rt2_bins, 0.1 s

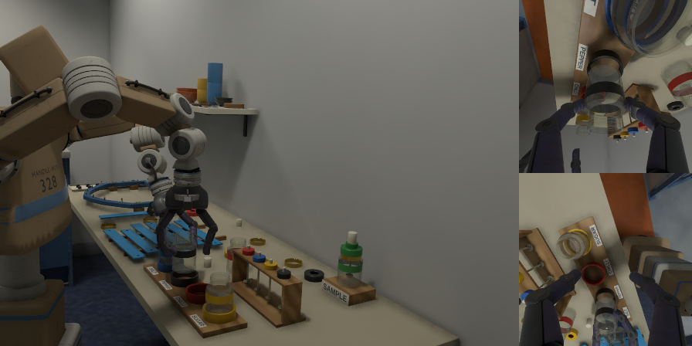R 440 -233 162, 0 0 -100, -100 0 0, 72, tips 0 -45 146, 0 44 147. L 432 -68 111, 37 -36 -85, 70 71 0, 54, tips 0 35 145, 0 -36 146. Base. Camera 458 -1267 527, 13 97 -18, 99 -13 4

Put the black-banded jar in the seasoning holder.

0 128 128 128 128 128 128 109 128 128 128 128 128 128 128 128 128 128 128 128 176 128 128 128 128 128 128 128 128 128
